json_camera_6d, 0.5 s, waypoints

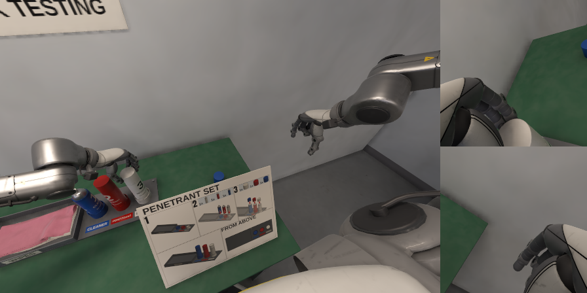R 271 -15 534, 0 71 70, -26 -68 69, 48, tips 11 7 134, 16 95 136, 7 47 80, -11 43 71. L -348 104 606, 0 72 70, -40 64 -65, 43, tips 14 -20 134, 25 -80 136, 6 -78 135, -11 -73 131. Base. Head -22 44. Camera 683, 0 -72 -70
{"right": {"position": [0.271, -0.015, 0.534], "rotation": [-0.966, 0.181, -0.184, -0.258, -0.676, 0.690], "gripper": 0.048, "thumb": [0.011, 0.007, 0.134], "index": [0.016, 0.095, 0.136], "middle": [0.007, 0.047, 0.080], "ring": [-0.011, 0.043, 0.071]}, "left": {"position": [-0.348, 0.104, 0.606], "rotation": [0.915, 0.281, -0.290, -0.404, 0.640, -0.653], "gripper": 0.043, "thumb": [0.014, -0.020, 0.134], "index": [0.025, -0.080, 0.136], "middle": [0.006, -0.078, 0.135], "ring": [-0.011, -0.073, 0.131]}, "base": [0.000, 0.000, 0.000], "head": [-0.383, 0.768]}

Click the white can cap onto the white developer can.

{"right": {"position": [0.271, -0.015, 0.535], "rotation": [-0.966, 0.181, -0.185, -0.258, -0.676, 0.691], "gripper": 0.048, "thumb": [0.012, 0.007, 0.134], "index": [0.016, 0.095, 0.135], "middle": [0.007, 0.047, 0.080], "ring": [-0.011, 0.043, 0.071]}, "left": {"position": [-0.348, 0.109, 0.611], "rotation": [0.915, 0.282, -0.290, -0.404, 0.639, -0.654], "gripper": 0.028, "thumb": [0.017, -0.054, 0.124], "index": [0.023, -0.059, 0.131], "middle": [0.006, -0.067, 0.133], "ring": [-0.011, -0.073, 0.131]}, "base": [0.000, 0.000, 0.000], "head": [-0.382, 0.768]}
